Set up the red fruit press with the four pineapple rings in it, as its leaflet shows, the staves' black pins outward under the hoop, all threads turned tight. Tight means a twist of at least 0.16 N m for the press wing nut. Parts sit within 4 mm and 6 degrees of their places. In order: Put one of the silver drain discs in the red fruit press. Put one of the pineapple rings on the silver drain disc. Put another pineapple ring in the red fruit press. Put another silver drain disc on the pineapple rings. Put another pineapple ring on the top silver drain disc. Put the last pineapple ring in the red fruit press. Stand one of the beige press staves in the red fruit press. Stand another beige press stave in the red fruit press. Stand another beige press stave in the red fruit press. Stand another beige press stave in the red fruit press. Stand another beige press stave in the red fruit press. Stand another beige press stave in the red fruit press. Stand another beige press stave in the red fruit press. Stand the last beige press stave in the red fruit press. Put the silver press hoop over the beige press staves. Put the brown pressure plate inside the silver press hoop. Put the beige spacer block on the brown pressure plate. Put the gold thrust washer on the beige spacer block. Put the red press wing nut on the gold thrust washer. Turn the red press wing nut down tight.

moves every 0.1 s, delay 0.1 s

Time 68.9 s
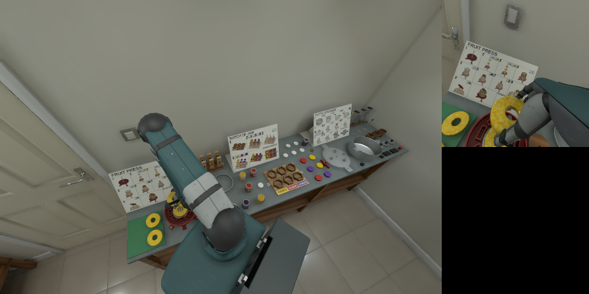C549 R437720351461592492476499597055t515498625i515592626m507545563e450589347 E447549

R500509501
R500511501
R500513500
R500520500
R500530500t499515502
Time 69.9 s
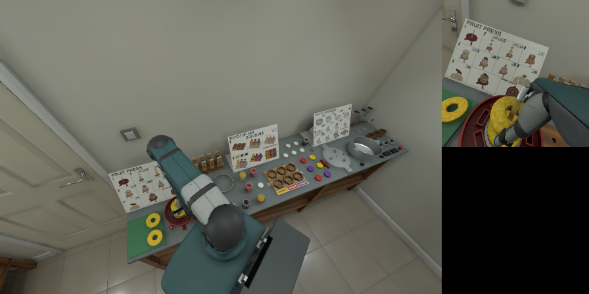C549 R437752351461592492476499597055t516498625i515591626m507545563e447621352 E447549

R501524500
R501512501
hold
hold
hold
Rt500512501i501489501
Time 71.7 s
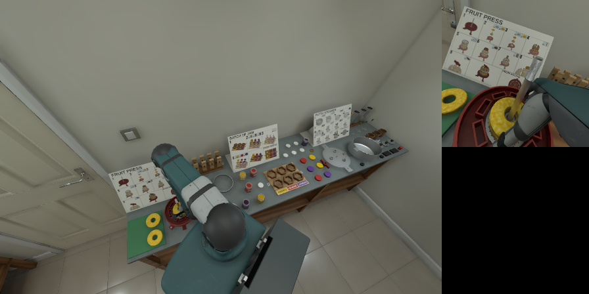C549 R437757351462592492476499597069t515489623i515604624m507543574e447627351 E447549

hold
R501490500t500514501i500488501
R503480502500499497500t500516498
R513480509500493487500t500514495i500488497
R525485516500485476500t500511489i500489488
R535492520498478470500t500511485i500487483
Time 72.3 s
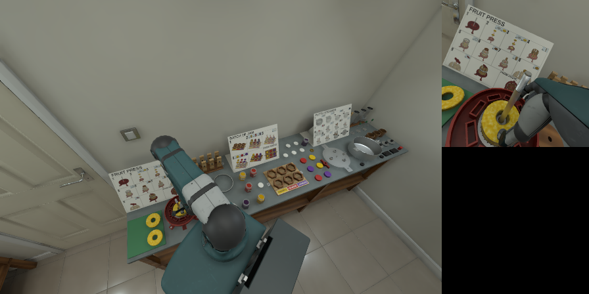C549 R443750355480597489466504594042t516508619i516586621m507543574e451614355 E447549

R540498521495474469500t501512488i501489486
R542502519491470470500t500505495i500495497
R543504517488468473500t500506497i500497501m500500499
R545508515485466477500t500503499i500498499m499500500
R545512512483465481500t501508497i501494497m500500499
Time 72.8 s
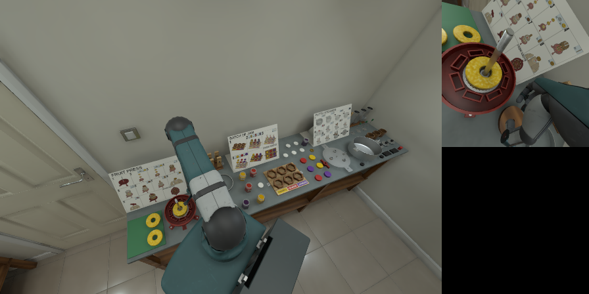C549 R467751364539590480432543560024t516520607i516575610m506544574e467603363 E447549

R545516509480464486500t501515495i502487494m500500497
R545519506478463490500t500500499i501496498m500500501
R544520502477464495500t500495502i500503501
R542520498476465501500t500492502
R541521495475465505500t500496501i499504501
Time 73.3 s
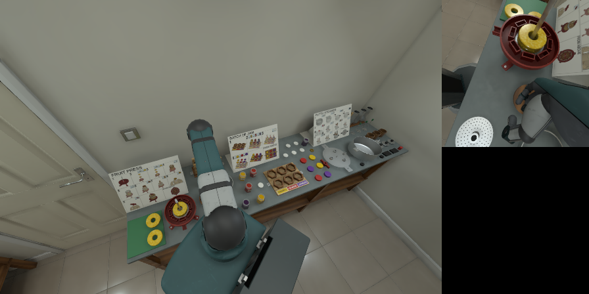C549 R495761366564575485424561479020t517522606i517571608m506543574e484616370 E447549

R539521493475467510500
R538521490475469515500
R536520488475472520500
R533519487478477522500
R526517487482482522500
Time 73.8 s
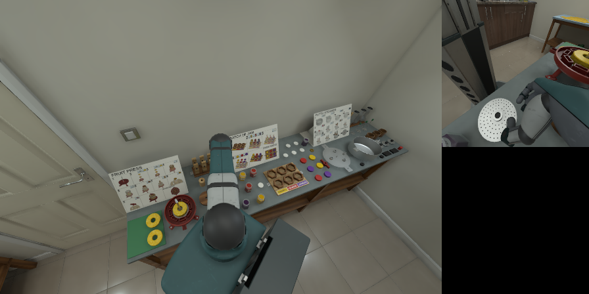C549 R513771361548586480435519426022t517521606i517573607m506543574e504637370 E447549

R516516490489489516500
R507514495494495508500
R501509498497498503500
R500505499499499501500
hold
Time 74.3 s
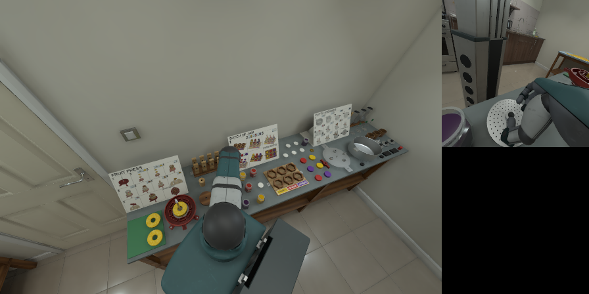C549 R517777358536590474442499418022t517521606i517573607m506543574e510649367 E447549

hold
hold
R501507500
R502514499
R501516499
R500513499501500500500
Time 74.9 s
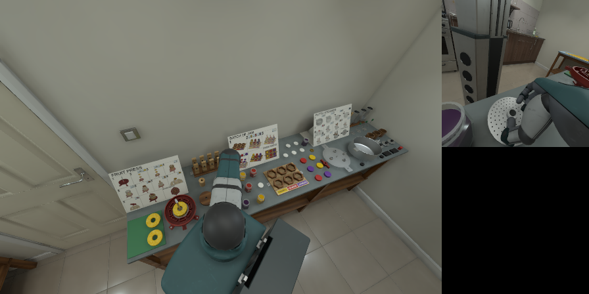C549 R518782358535590474442499419022t517521606i517573607m506543574e510654365 E447549

R500507499
R500502500500500500500
hold
hold
Rt500505501i500495501
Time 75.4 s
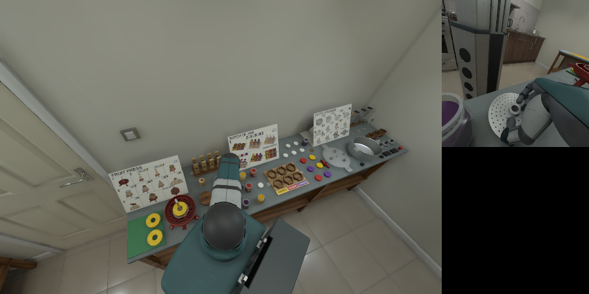C549 R518784358535590474442500419021t517521606i517572607m506543574e510656364 E447549

hold
Rt500504500i501495500
Ri501495500
Rt500502500i501495500
Ri500495500
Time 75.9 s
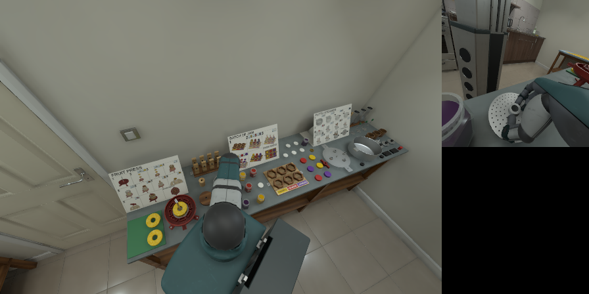C549 R518784358535590474442500419013t518526606i518565608m506543574e510656364 E447549

R500501499t500503500i499500500
Rt500504500i500501500
Rt500504500
Rt499500500i500498500
Rt499502499i500495498m500500498
Rt499504498i501492497m500500497
Rt500506498m500500497
Rt500507498i501493497m500500497
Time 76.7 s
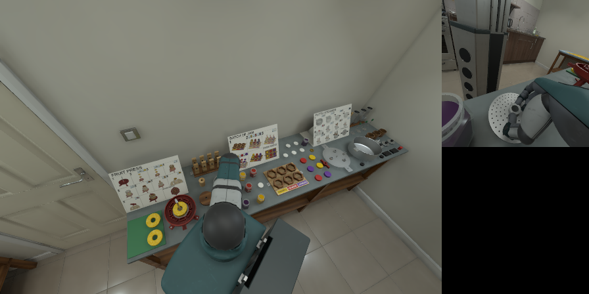C549 R518784357535590474442499419009t518529606i518563607m506544571e510656364 E447549

Rm500500497
Ri501492497m500500497
Rm500500497
R500500500
R500497500m500500497
R500492500t500505498i501493497m500500497
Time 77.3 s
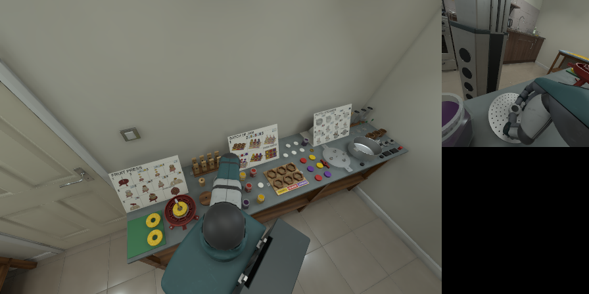C549 R518784358535590474442499419009t518530606i518563608m506544567e510655364 E447549

R498484501t501503498i501496498m500500497
R495478503500498500500t501502499m500501498
R484472507500493500500m500501500
R471467511500489500500t500503499i501495498m500501500
R461463513499485500500t500504498
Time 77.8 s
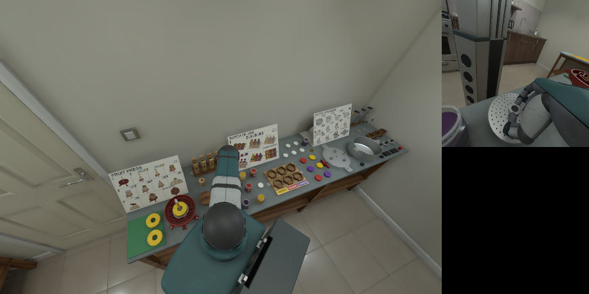C549 R513773360537590477448500415009t518530606i518563608m506544564e502641370 E447549

R456461512499484500500i501494497m500500499
R455460510499484500500t500505498i501493497
R455460507499484500500t500506497i501492496m500500499
R454461503500484500500
R453461500500484500500
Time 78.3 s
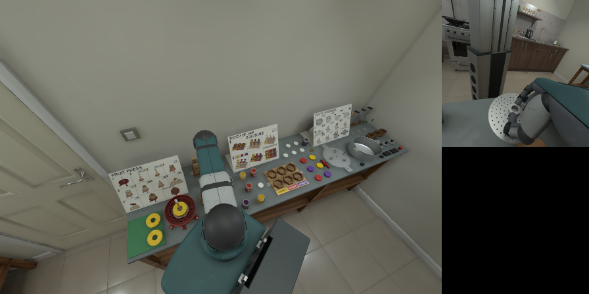C549 R488751365543590489476500403009t518530606i518563608m506545563e476621368 E447549

R453461497499484500500
R454462494499484500500
R454463491499484500500
R454464489499484500500
R453466485499484500500
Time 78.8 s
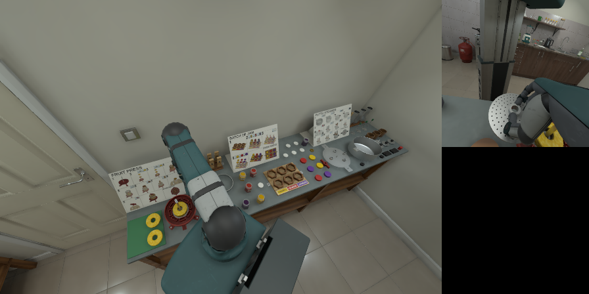C549 R462731362544590503507500400009t518530606i518563608m506545563e454604355 E447549

R454471481500484500500
R457482479500485500500
R463493480499487500500
R476503487499491500500
R489509494500496501500
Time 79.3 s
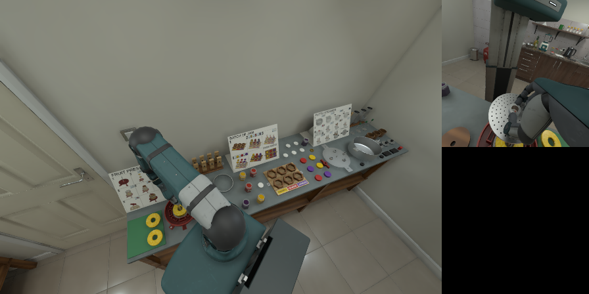C549 R439720352542590514534499406009t517530606i518563608m506545563e439600340 E447549

R497508499500498501500
R500504501
hold
hold
hold
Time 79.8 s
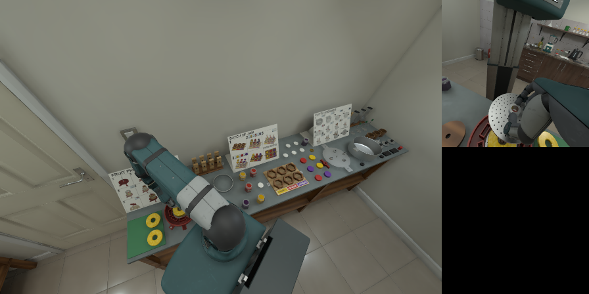C549 R437723351541590515536499407009t517530606i518563608m506545563e438602340 E447549

hold
R500505500
R500510500
R500511500
R500512501
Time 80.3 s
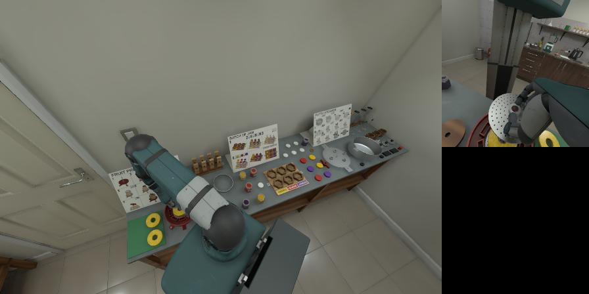C549 R437727351541590515536499407009t517530606i518563608m506545563e437605340 E447549

R500517501
R501523500
R500527500
R500529500
R500530500
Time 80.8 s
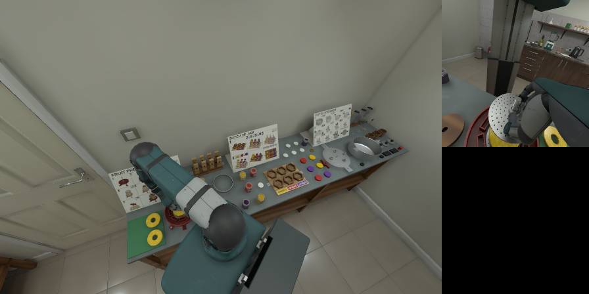C549 R437740351541590515536499407009t517530606i518563608m506545563e436617341 E447549

R500530500
R500530500t501506497
R500529500
R500525500
R501520500
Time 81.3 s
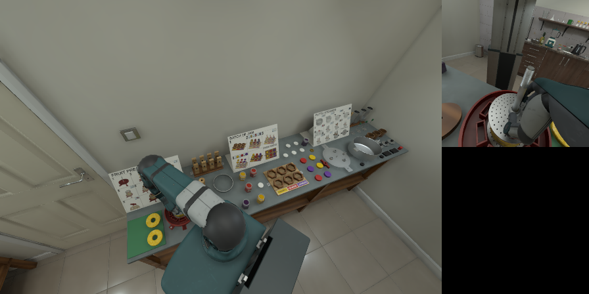C549 R437756351541590515536499407009t518530606i518563608m506545563e437634340 E447549

R501512500
R500504500
hold
hold
Rt501504498i501494497
Rt500501499i500498499
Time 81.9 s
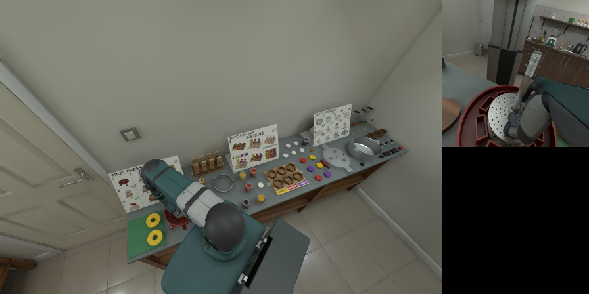C549 R437758351541590515536499407009t518530606i518563608m506545563e438637340 E447549

Rt500499500i500501500
Rt500496500i500503500
Rt499494500i499505500
Rt499494500i499506499m500499505
Rt499498500i499503500m500498507
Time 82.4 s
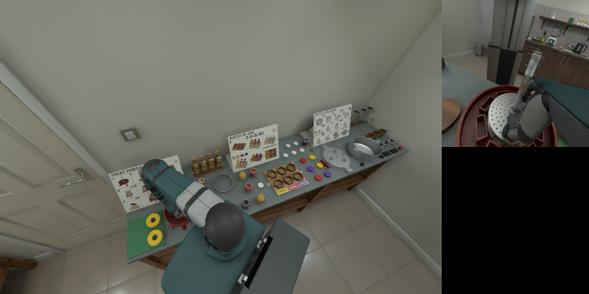C549 R437758351541590515536500407017t517524606i517569608m506544564e438637340 E447549

Ri500501500m500499509
Rm500500506
Rm500501504
hold
hold
R500491500t498489504i498511504m500500501
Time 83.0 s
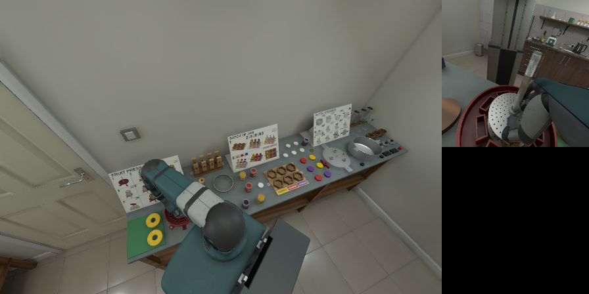C549 R437758351541590515536500407018t517524606i517570608m506544574e438637340 E447549

R500480500t499485512i498520516
R498466499503502500500t499477516i499528516
R496455496508505499500t499474512i500525508
R490448493516511499500t500479505
R485450489523518500500t500489500
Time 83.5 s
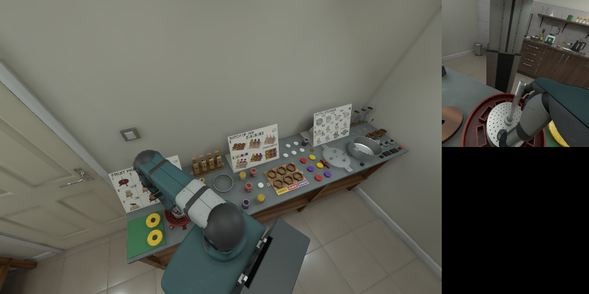C549 R435739349542587524528512405068t515492624i515605624m506544574e435613338 E447549

R481466485530527502500t500496499
R477486482534536506500
R476503483532541510500
R477512484528544513500
R478520484523546516500
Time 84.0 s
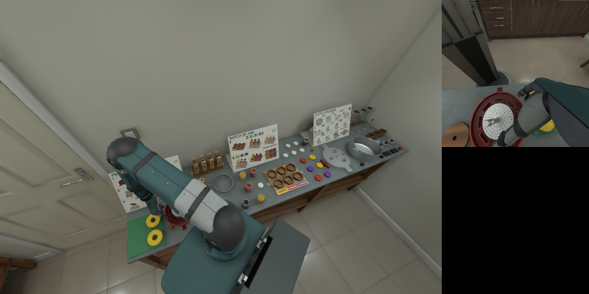C549 R424731341554575539472559424072t515488623i515606624m506544574e431594327 E447549

R479525485518547519500
R481530484514547522500
R483534483509547524500
R484536481504547526500
R485536479500546528500
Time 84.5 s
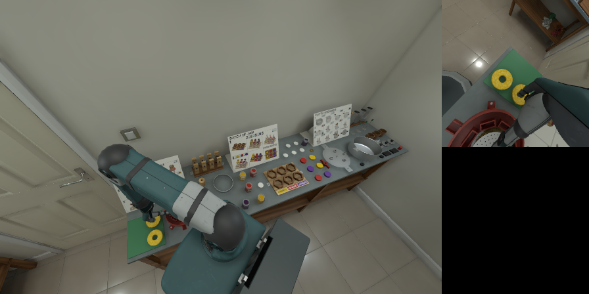C549 R413747331547587512412548496072t515488623i515606624m506544574e427601322 E447549

R487536477495545531500
R489536476491542532500
R491534478488536530500
R494531481487529527500
R497523486489520520500
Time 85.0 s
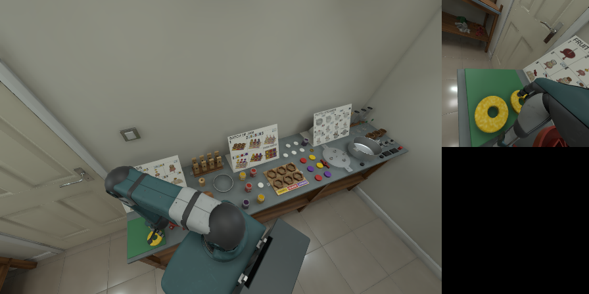C549 R404765318492598480421506561072t515488623i515606624m506544574e423628317 E447549

R499515491493512513500
R499509496496506507500
R500505498498503504500
hold
hold
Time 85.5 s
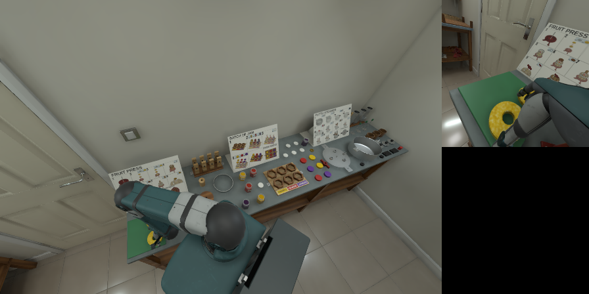C549 R403770314471592473432500573072t515488623i515606624m506544574e424637315 E447549

hold
R500508500
R500516500
R501517500
R501514500
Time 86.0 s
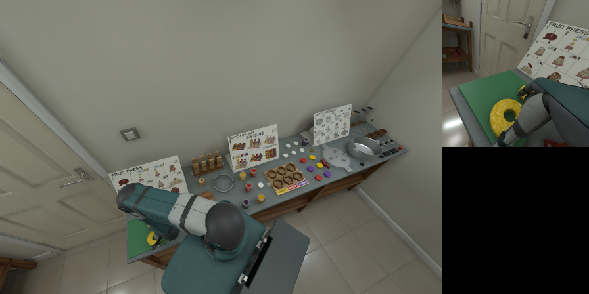C549 R403775314471592473432500573072t515488623i515606624m506544574e425642315 E447549

R500508500
hold
R500500501
hold
Rt500505501i500496501
hold
Rt500504501i500495501
Rt500507501i500492501
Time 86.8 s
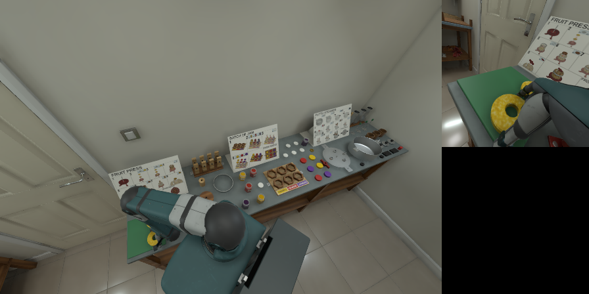C549 R403778314471592473432500573065t516492624i515601625m506544574e426644315 E447549

hold
Rt500505500i500494500
Rt499499500i500495500
Rt499505501i500495501m500500499
Rt500512502i500490502m500500497
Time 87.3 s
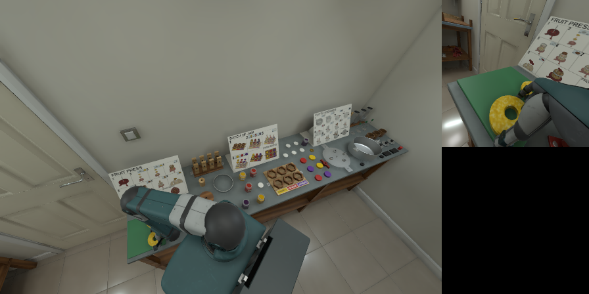C549 R403778314471592474432500573058t515496625i515594626m506544574e426644315 E447549

Rt501518502i501486502
Rm500500497
Rm500500497
Ri500487500m500500497
Rt500517501m500500497
